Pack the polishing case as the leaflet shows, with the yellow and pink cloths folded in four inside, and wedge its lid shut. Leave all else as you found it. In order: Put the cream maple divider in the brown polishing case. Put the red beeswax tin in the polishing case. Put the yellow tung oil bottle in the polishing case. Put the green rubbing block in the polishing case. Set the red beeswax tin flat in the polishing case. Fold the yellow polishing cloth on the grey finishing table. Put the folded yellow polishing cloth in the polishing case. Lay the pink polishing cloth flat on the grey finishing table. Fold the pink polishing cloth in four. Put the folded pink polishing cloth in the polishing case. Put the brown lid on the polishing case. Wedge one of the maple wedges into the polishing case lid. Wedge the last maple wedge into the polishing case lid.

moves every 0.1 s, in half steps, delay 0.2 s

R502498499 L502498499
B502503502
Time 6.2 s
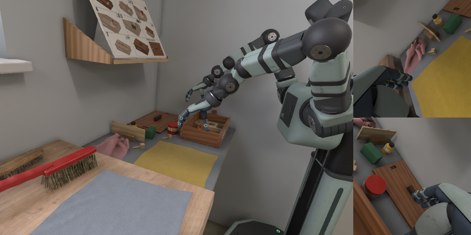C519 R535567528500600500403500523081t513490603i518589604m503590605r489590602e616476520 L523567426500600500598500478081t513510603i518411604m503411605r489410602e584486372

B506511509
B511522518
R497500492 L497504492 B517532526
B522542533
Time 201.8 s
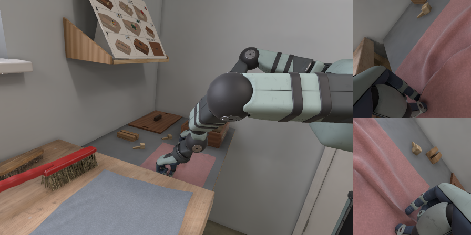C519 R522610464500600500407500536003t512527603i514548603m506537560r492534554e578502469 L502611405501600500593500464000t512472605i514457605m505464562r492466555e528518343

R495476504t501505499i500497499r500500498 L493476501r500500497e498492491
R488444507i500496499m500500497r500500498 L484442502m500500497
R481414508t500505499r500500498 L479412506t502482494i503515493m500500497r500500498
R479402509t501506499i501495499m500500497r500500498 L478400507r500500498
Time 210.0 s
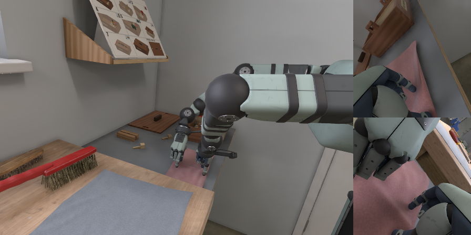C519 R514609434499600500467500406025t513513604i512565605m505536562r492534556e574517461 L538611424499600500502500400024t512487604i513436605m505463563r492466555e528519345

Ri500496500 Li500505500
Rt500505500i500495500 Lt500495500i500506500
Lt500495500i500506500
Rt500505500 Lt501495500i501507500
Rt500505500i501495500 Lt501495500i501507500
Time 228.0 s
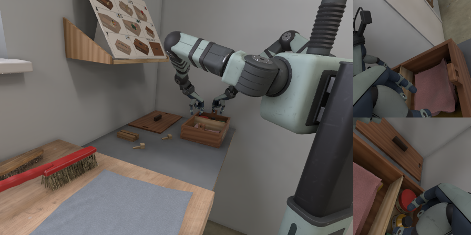C519 R576578534500600500431500572020t513517605i513562606m505536562r492534556e636474498 L533577506500600500407500464020t513483604i513438605m505464562r492466556e498496436

R612474517500542500500 L486486500500436500500
R589482515499532499500 L486486503500436500500e483510469
R550490509499518499500 L484486504501436499500
R517496503 L483488503500438500500
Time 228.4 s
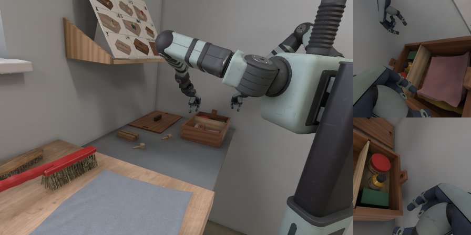C519 R600572538499600500458499591020t513517605i513562606m505536562r492534556e648467496 L529574506500600500434500425020t513483604i513438605m505464562r492466556e493497428

L484488502500444500500
L490490499500454500500
L496494499500474500500
hold
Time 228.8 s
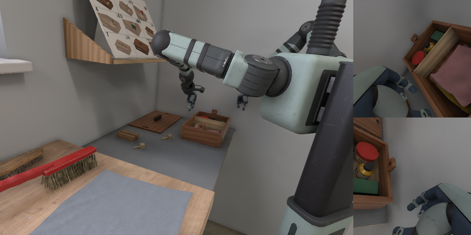C519 R604571539500600500463500593020t513517605i513562606m505536562r492534556e649466496 L526572507500600500471500404020t513483604i513438605m505464562r492466556e492496425

hold
hold
B500500503
B501500510
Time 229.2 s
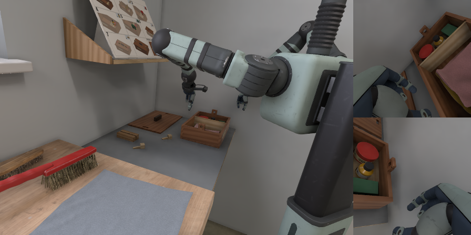C519 R604571539500600500463500593020t513517605i513562606m505536562r492534556e649466495 L525572507500600500478500402020t513483604i513438605m505464562r492466556e492496425

L503498497 B502500521
B503500532
B503499542
B504499551
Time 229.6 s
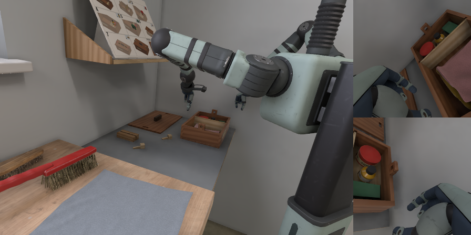C519 R598571539500600500459500591020t513517605i513562606m505536562r492534556e643466498 L521571504500600500482500402020t513483604i513438605m505464562r492466556e490496419

B505500559
B505500565
B506499571
B506499577
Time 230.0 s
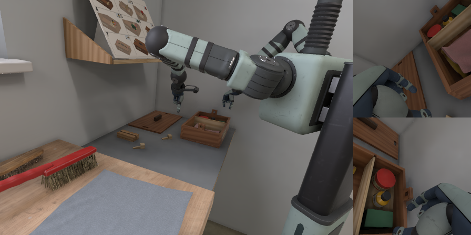C519 R580571537500600500447500585020t513517605i513562606m505536562r492534556e631466502 L508572492500600500495500400020t513483604i513438605m505464562r492466556e489496405

B507500580
B507500581
B507499582
B506499580
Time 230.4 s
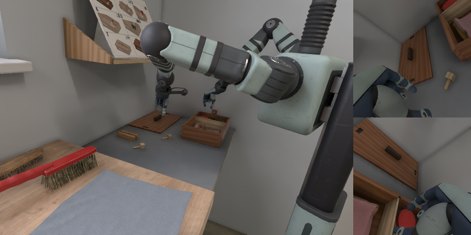C519 R546571527500600499427500569020t513517605i513562606m505536562r492534556e601466506 L487572465500600500521500402020t513483604i513438605m505464562r492466556e492496373

B506500577
B506500574
B506500569
R502500500 B505500561
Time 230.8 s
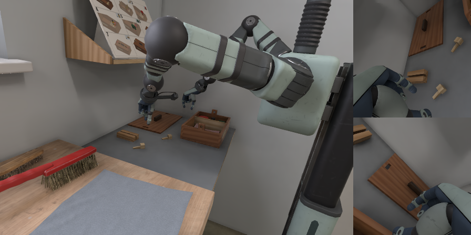C519 R517571510500600500413500550020t513517605i513562606m505536562r492534556e576466502 L475572436500600500543500410020t513483604i513438605m505464562r492466556e501496348

B504499553
B503499545
B503500536
B502500525
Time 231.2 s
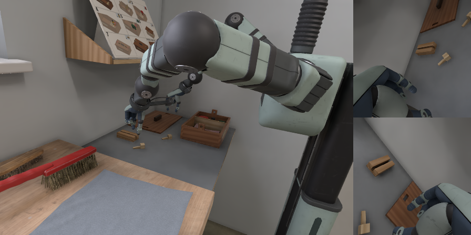C519 R500572495500600500406500535020t513517605i513562606m505536562r492534556e563466498 L471572415500600500557500418020t513483604i513438605m505464562r492466556e508496335

B501500515
hold
hold
hold
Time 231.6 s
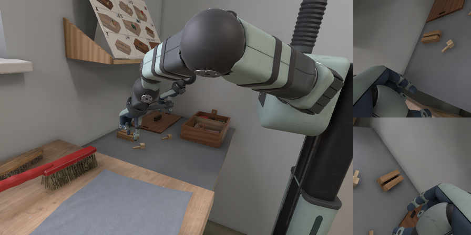C519 R493572486500600500404500527020t513517605i513562606m505536562r492534556e555466494 L470572404500600500563500423020t513483604i513438605m505464562r492466556e514496327

hold
hold
hold
E495500
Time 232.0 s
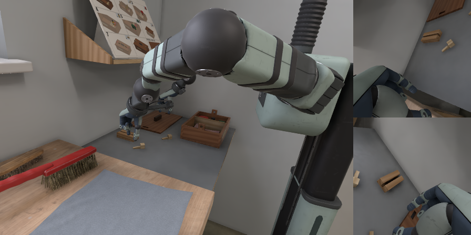C519 R493572486500600500404500528020t513517605i513562606m505536562r492534556e555466494 L470572404500600500563500423020t513483604i513438605m505464562r492466556e514496327

E475500
E444500
E410500
E385500
E376500
